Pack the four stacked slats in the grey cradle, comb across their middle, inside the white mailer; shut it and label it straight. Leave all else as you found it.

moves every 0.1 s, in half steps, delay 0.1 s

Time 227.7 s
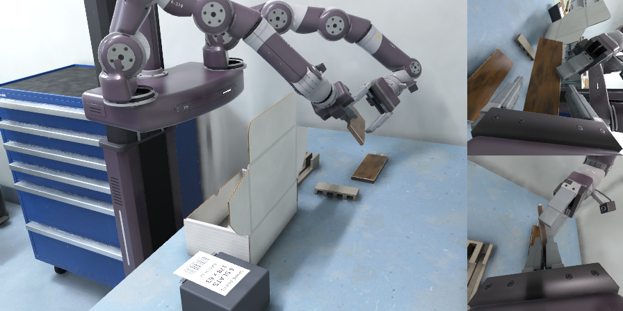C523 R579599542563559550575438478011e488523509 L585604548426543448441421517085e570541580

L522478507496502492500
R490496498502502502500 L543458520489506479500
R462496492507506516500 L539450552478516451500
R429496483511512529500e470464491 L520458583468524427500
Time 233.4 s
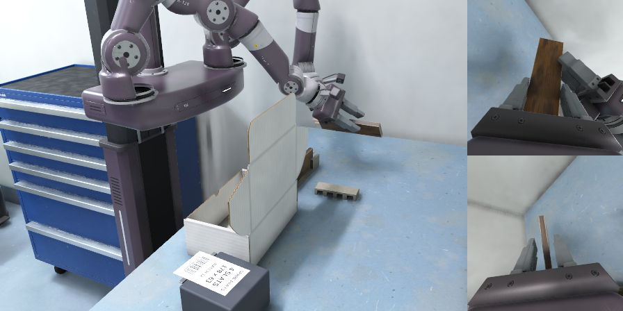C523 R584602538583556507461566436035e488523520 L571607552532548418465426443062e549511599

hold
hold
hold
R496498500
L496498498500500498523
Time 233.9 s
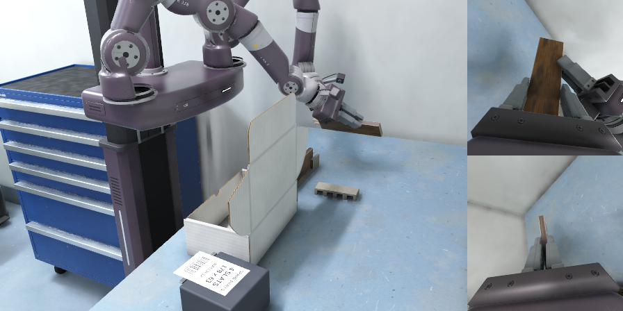C523 R584603538583556507461567436011e488523520 L571607552532548418465426443062e549511599

hold
hold
hold
L498494504
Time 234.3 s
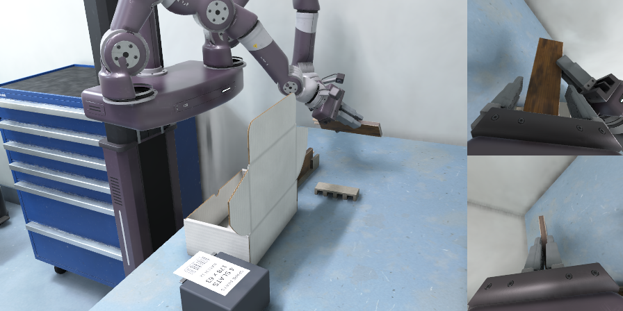C523 R584603538583556507461566436011e488523521 L571607551532547418464426443085e549511599

L501478530
R492496498498496498500 L509460554
R468490492488476497500 L532450548
R441484481476454495500e462472462 L556448531500500500480e492478506
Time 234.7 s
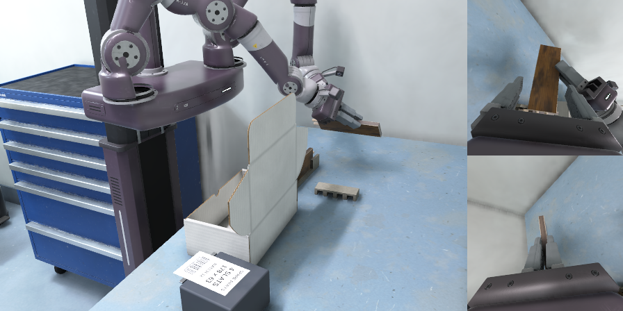C523 R583602538583555509463565434011e487523520 L573602559533547418465426443085e547507603

R417482474466434494500 L562446499
R395482477460420492500 L558444467
R381486490456410492500 L552446453
R380490508454404492500 L544450456
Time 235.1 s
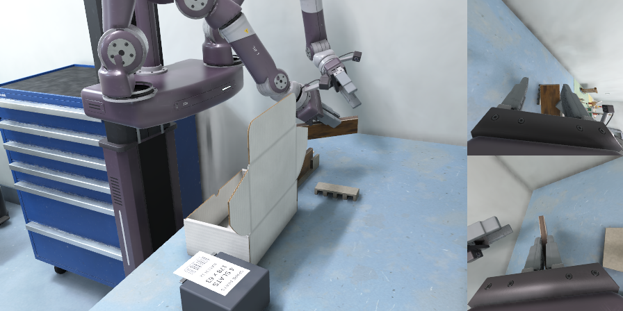C523 R564599534575557534507544411011e478514511 L586591557532548418465426443065e545499600

R395502529452402492500 L531464470
R418514548450402492500 L513482487
R442530549456412492500
R468546534466428494500
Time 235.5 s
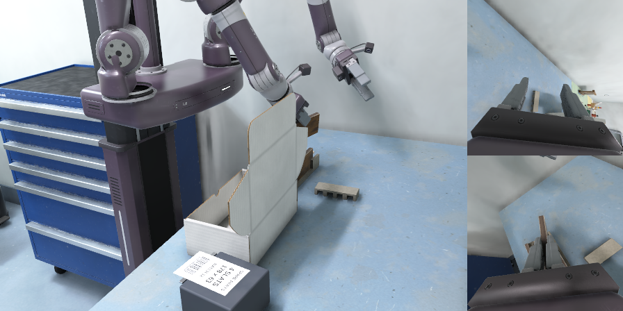C523 R545600541547570554568511427011e476505507 L591585551532548418465426443065e545495594

R485542515478454495500
R494520504490480498500
R496500500
hold
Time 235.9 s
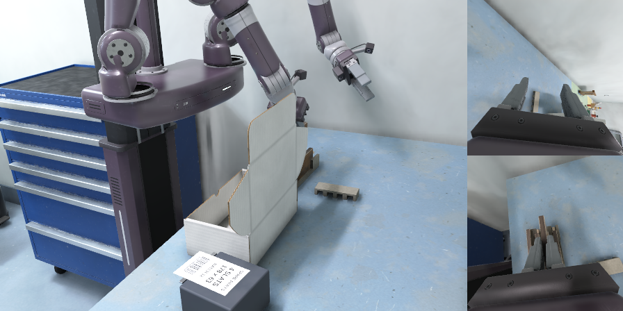C523 R542607544533577555586500448011e483507509 L592585551532548418465426443065e545495594

R496498500500500498500
hold
hold
hold
hold
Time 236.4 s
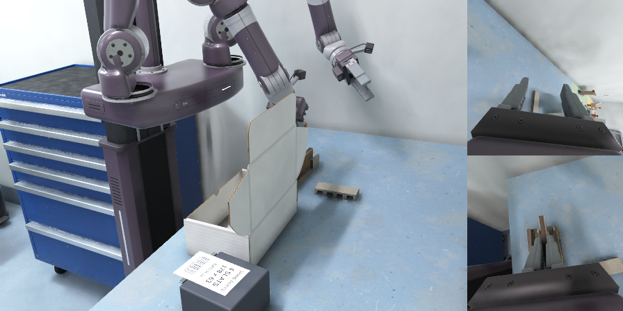C523 R542607544533577555586500448011e483507509 L592585552533547418465426443065e545495594

R496512498
R496526496
R498532496
R498532496500500502500
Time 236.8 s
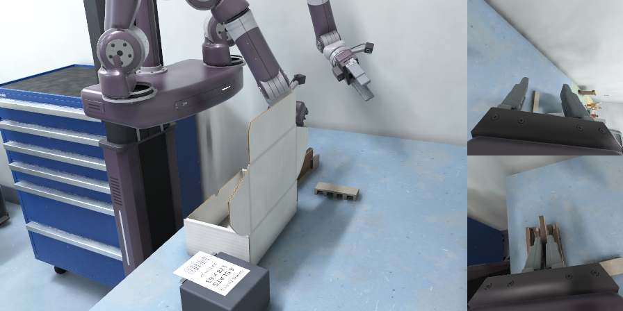C523 R542611544533577555586500448011e483510509 L591585552533547418465426443065e545495594

R498532498
R498528502
R502520508
R505512512
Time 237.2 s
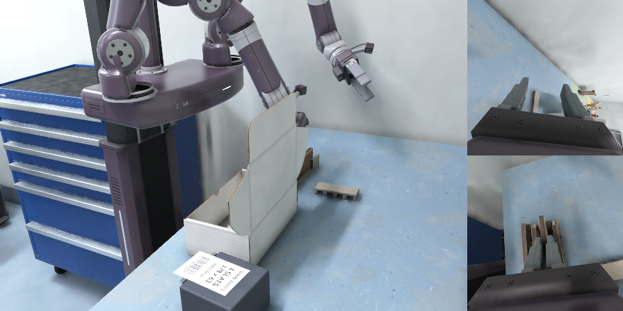C523 R542618544532577555586501448011e486515509 L592585551533548418465426443065e545495594

R502514510
R500520504e516514503 Le498500500
R498524498e514518501
R496522496500500498510e510518500
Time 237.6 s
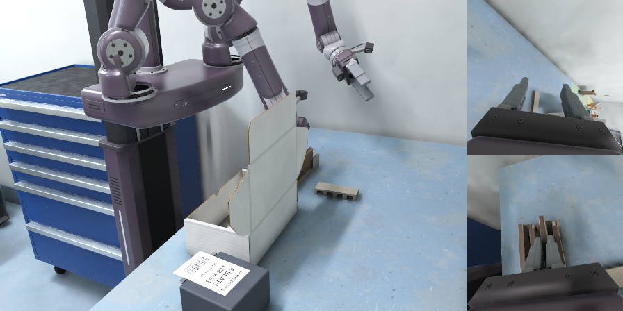C523 R543622546532577555586501448011e488519510 L591585551533548418465426443065e545495594

R496512498500500498505 Le508494500
R494498498
R486472495
R474450491500500500540
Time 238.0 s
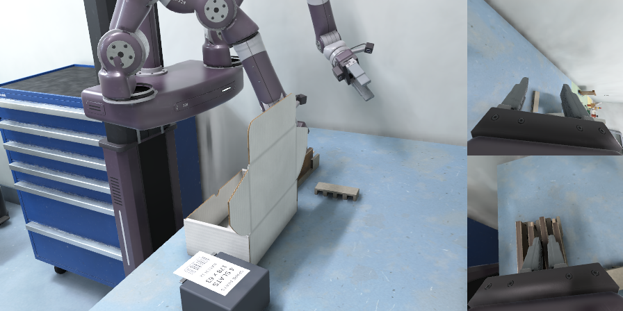C523 R543624545533577555586500448016e489521510 L592585552533548418465426443065e545495594

R453462484500500500540
R443488479500500500540
R459502484502500502521
hold
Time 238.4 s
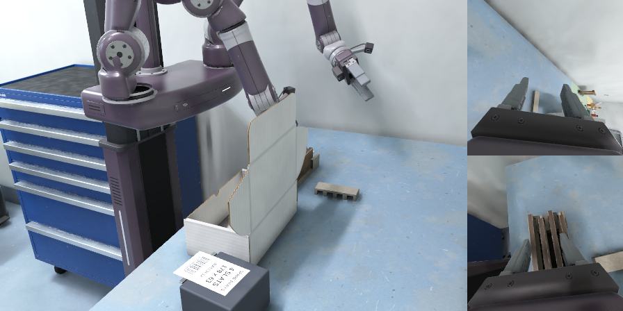C523 R534618542533577555585500448069e483513508 L591585552532547418464426443065e545495594

R496500500500500500500
hold
hold
hold
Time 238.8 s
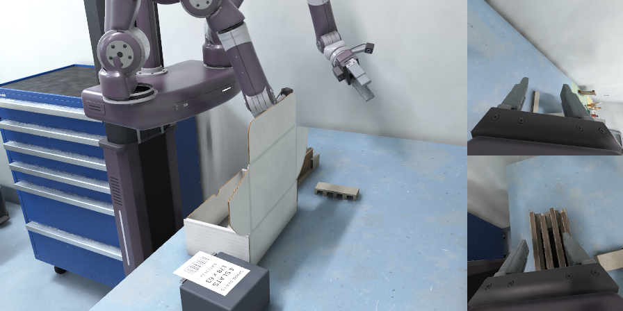C523 R533619542533577555585500448070e482513508 L592585552532547418465426443065e545495594

hold
L505500472524490491500
L509504441547484482500
L504502410555490479500
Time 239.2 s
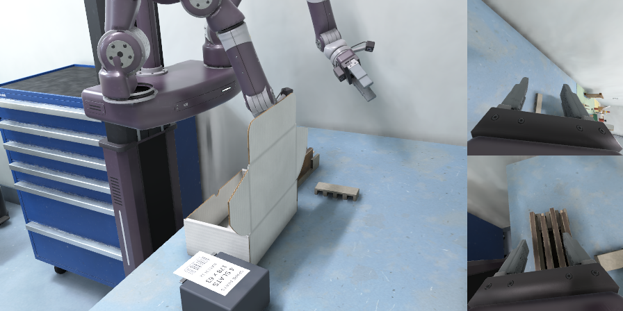C523 R533619542533577555585500448070e482513508 L593586548538555425464434434065e543493591

L501502390551502481500
L494506380543508488500
L486512379538512492500
L473526391536512500500
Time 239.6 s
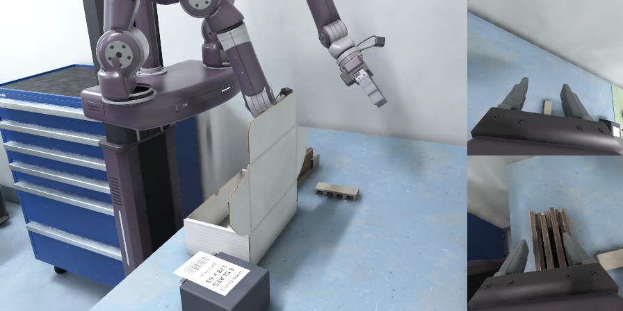C523 R533619541533577555585500448070e482513508 L593588525545572447457466417065e534487570

L462540410536510508500
L459542446533506512500
L463536482527502513500
L464534502525500513500
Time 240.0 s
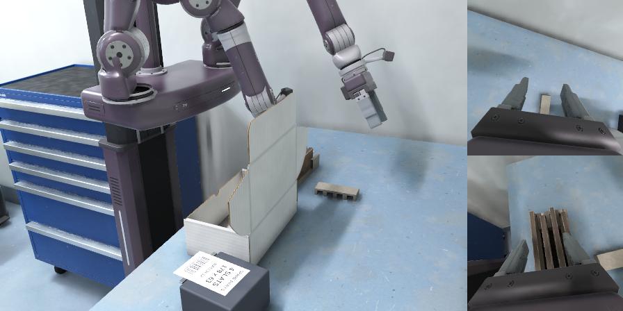C523 R533619541533577555585500448070e482513508 L587596510537586465453485413065e532490554

L464536504525500515500
L468534504523500515500
L468532504519500515500
L466526502517500515500
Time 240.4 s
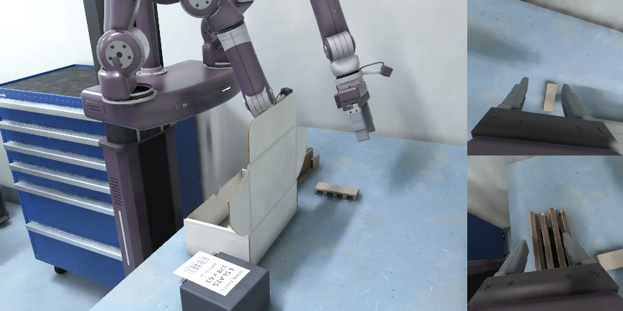C523 R533619541533577555585500448070e482513508 L580604511528594481454496411065e537489545

L466524502515500515500
L464522502515500515500
L466524502515500515500
L461544484513500519500
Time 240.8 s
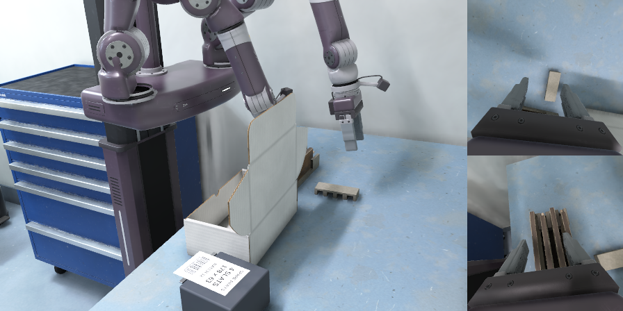C523 R533619542533577555585500448070e482513508 L573610511517598492454501411065e538492539

L454570466511498523500
L460578468507496522500
L473568481503496516500
L486542495500498508500
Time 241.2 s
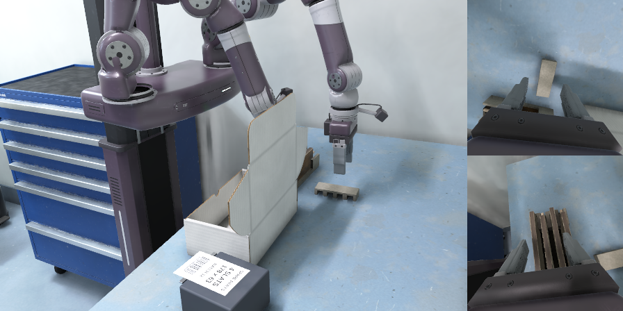C523 R533619541533576555585500448070e482513508 L565624506502600500456501410065e540503531

hold
hold
hold
L498498500
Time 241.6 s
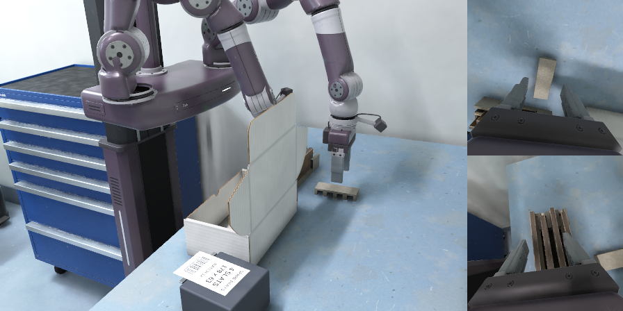C523 R533619542533577555585500448070e482513508 L564628506500600500456500410065e542508529

hold
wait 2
R500514502 L504522500
R500528502 L510544500
R500532502 L508548500
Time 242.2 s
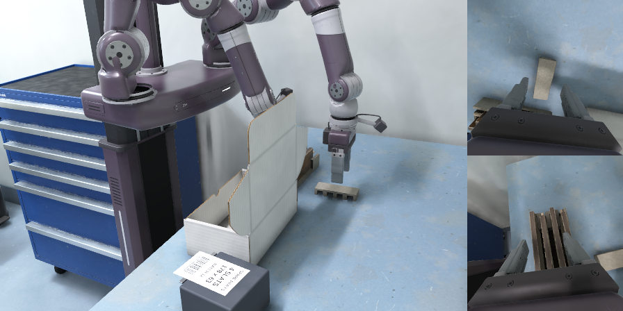C523 R533620542533576555585500448070e482514508 L564629506500600500456500410065e542510529

R500526502 L502536500
R496518500 L498522500
R494510500498500500482 L498510500500500500471
hold
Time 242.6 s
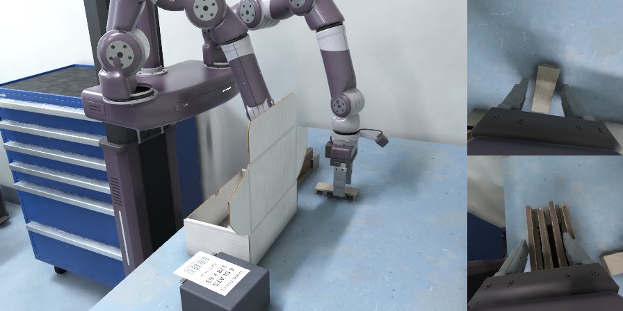C523 R533626542533577555585501448070e484519508 L566638505500600500456500410065e544517527

R498502500
hold
hold
L498498500500500500496
R498500500 L498494500
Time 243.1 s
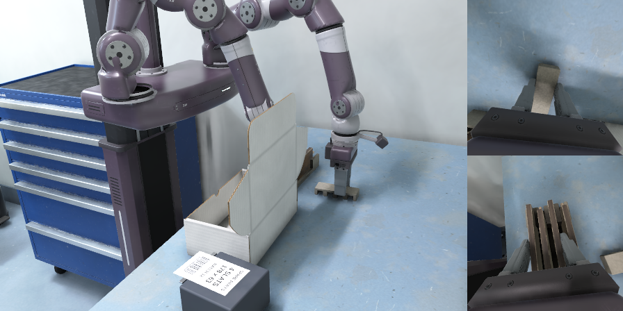C523 R533626542533577555585500448060e484520508 L565638505500600500456500410039e545518527

R498490500 L498468500500496500500
R498476500 L498446502500486500500
R500450502 L498448502500454500500
R498430502 L498464502500422500500
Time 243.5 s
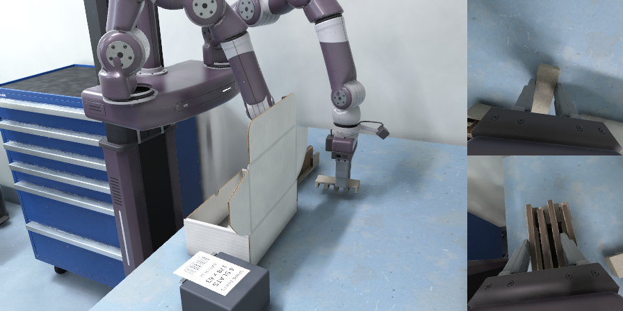C523 R533623542533577554585501448060e484518508 L566631505500600500464500407039e543513528

R500416502 L500464504500404500500
R500414500 L502456506500402500500
R502412502 L504444508502402500500
R502418502 L508434510502400500500
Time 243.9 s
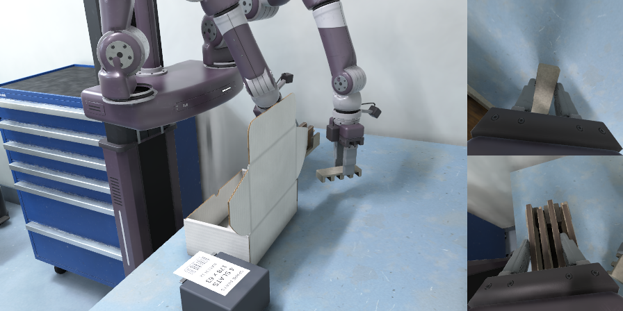C523 R533607542533577554585500448060e479505508 L566623506500600500532500405039e542506531

R500446502 L511426513500400502500
L511422515500402502500
L513418517500402502500
L515418517502400500500
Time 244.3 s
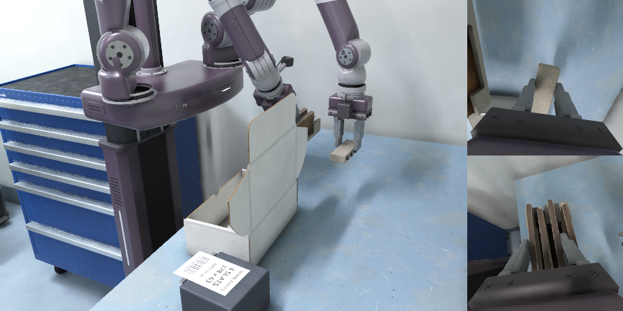C523 R533598542533577555586501448060e476497508 L569607509500600500587500452039e539495537

L515416517502400500500
L515418519502402502500
L515420519500402502500
L515424517500402500500
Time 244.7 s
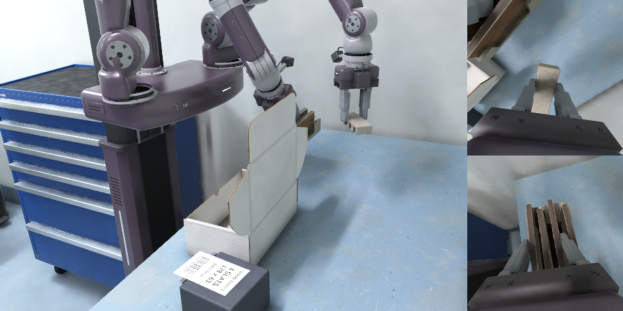C523 R533598542533577555586501448060e476497508 L573590513500600500597500523039e535485545

L515430515500406500500
L511440513500418502500
L504464510502450502500
L500488504502482500500
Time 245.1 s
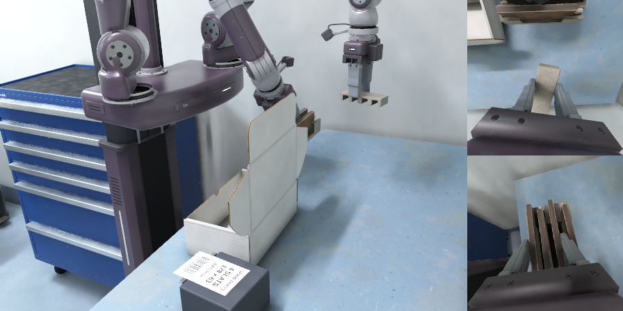C523 R533598542533577555586501448060e476497508 L576576516500600499565501576039e531479551

hold
hold
hold
hold
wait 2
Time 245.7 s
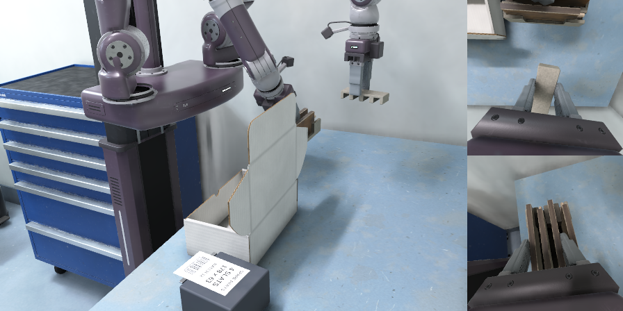C523 R533598542533577555586501448060e476497508 L576576516500600500562500578039e531478551

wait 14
B500499500
B500498501
B500497501
B500496501
B501496501
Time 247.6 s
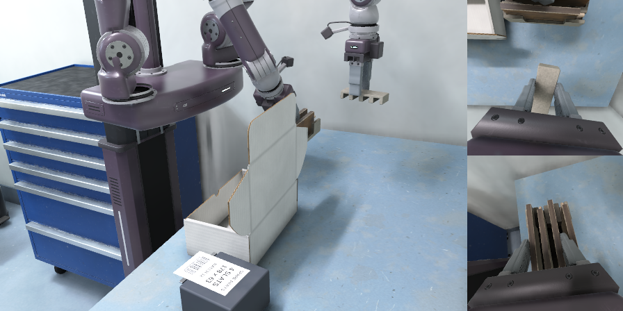C523 R533598542533577555586501448060e475497507 L576576516500600500562500578039e531478551

B501495501
B501495501
B500494502
B500493502
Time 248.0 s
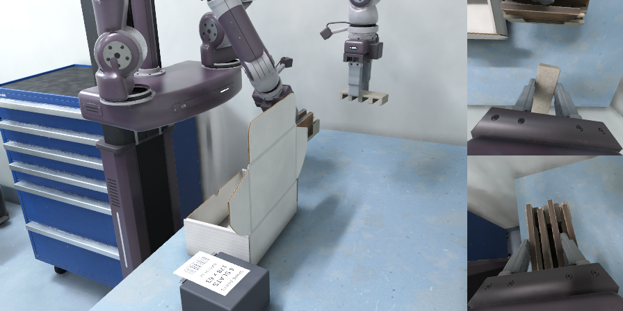C523 R532598540532577555586501449060e475497506 L575576515500600500562500578039e530478549

B501492502
B501492502
B501492503
B501491503
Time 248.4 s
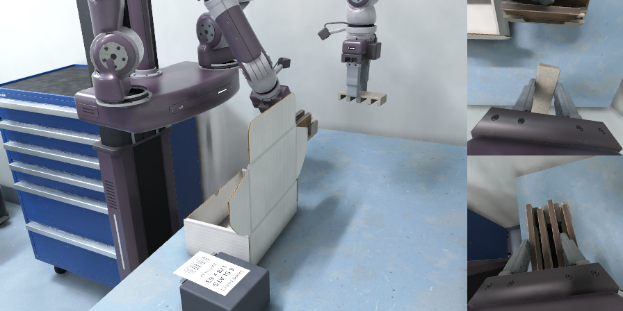C523 R530598538532577555586500449060e473497503 L573576513500600500562500579039e528478547

B501490502
B501490502
B501490503
B501490503
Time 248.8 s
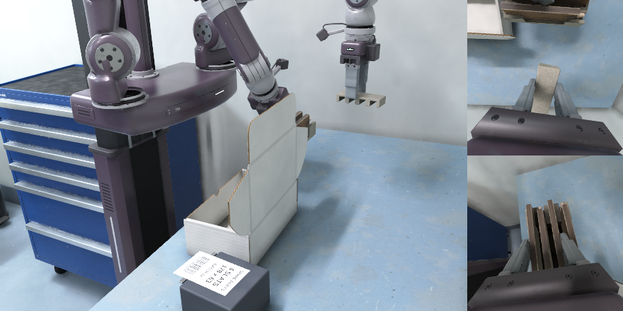C523 R529598535532577555586501450060e471497500 L572576510500600500561500579039e526478544

B501489503
B501489503
B501489503
B501489503
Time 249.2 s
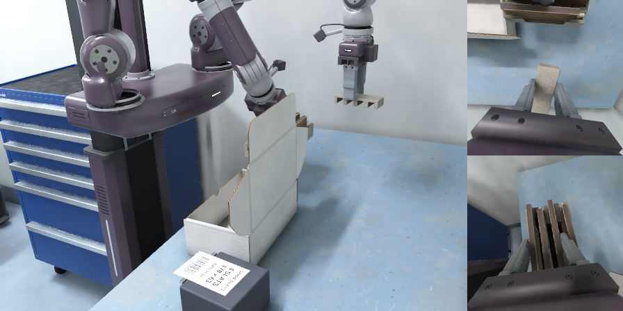C523 R527598532531577556587501451060e470497496 L570576507500600500560500580039e524478541

B501489503
B501489503
B501489503
B501489503
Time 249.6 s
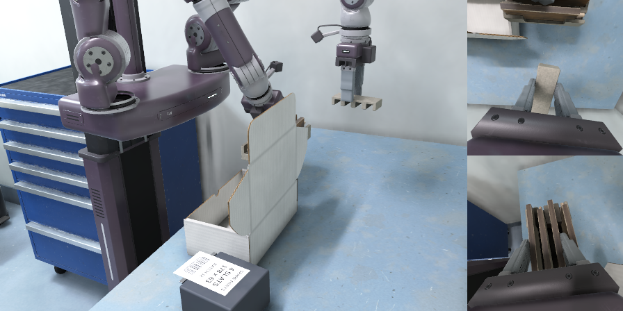C523 R524598528531577556587501451060e468497492 L568576504500600500559500580039e522478537

B501490503
B501490503
B501490503
B501490503
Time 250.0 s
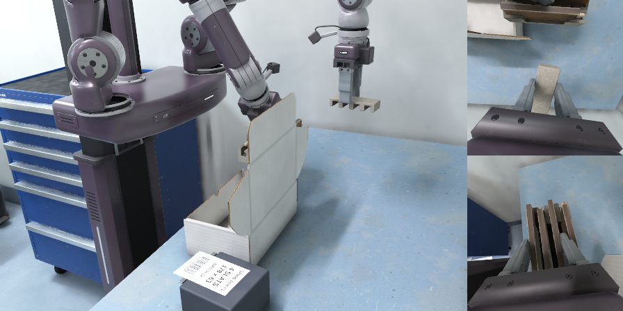C523 R522598525530577556588501452060e466497488 L566576501500600500559500581039e519478534

B501491502
B500491502
B500492502
B501492502
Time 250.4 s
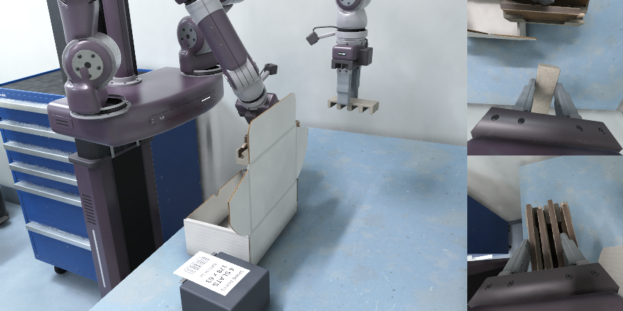C523 R520598522530577556588501453060e464497485 L564576499500600500558500581039e517478531

B501493502
B501493502
B501494502
B500495502
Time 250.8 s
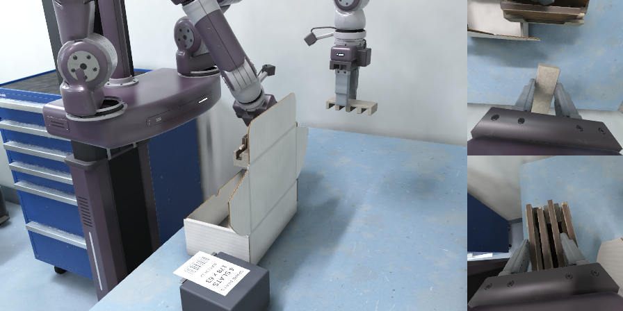C523 R519598520529577557588501453060e463497482 L563576497500600500558500582039e516478529

B500496501
B500496501
B501496501
R498496498
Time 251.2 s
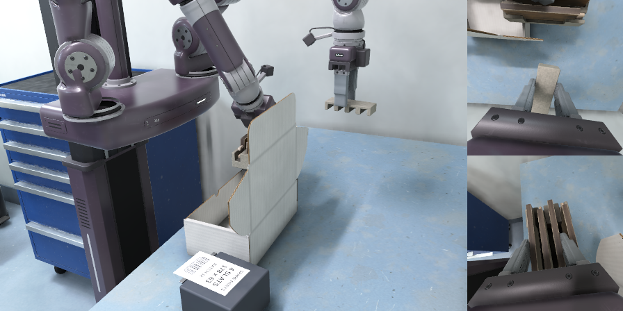C523 R518598518529577557589500454060e462497481 L562576496500600500557500582039e515478527

B500499500
hold
B500494502
B502482505
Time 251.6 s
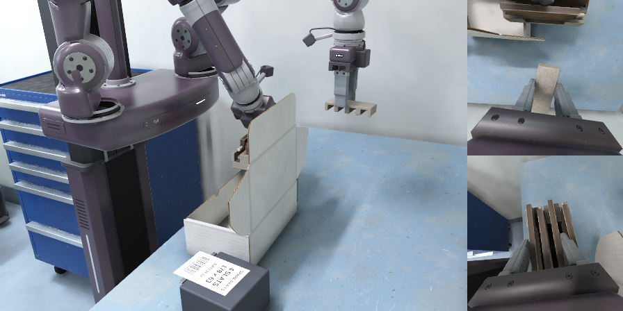C523 R518598517529577557589501454060e462497480 L562576495500600500557500582039e515478527

B503469509
B504464510
B503470508
B500485504
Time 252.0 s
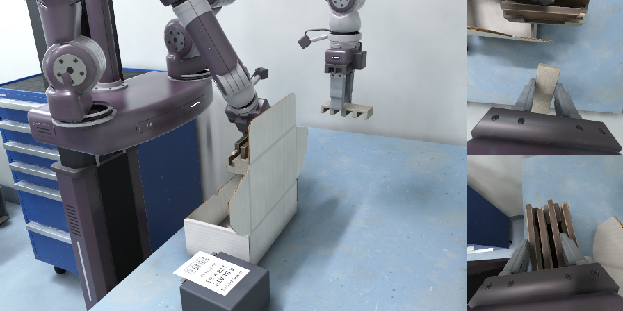C523 R513598510528577557590501456060e458496471 L557576488500600500555500583039e510479519

B491497504
B477502508
B462501514
B450500518
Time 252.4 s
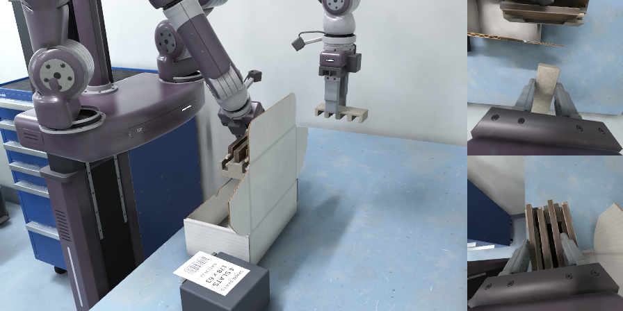C523 R509599510526577558590501457060e454497470 L554577489499600500554500584039e504478519

B445499519
B447498519
B454499517
B467500512
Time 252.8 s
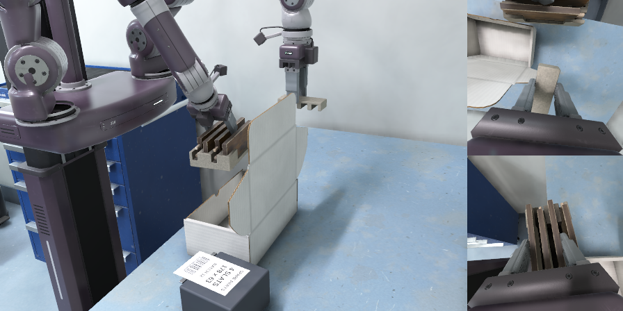C523 R487598525524577559593500462060e436496482 L533575507500600500549500587039e484478534

B484500506
hold
hold
hold
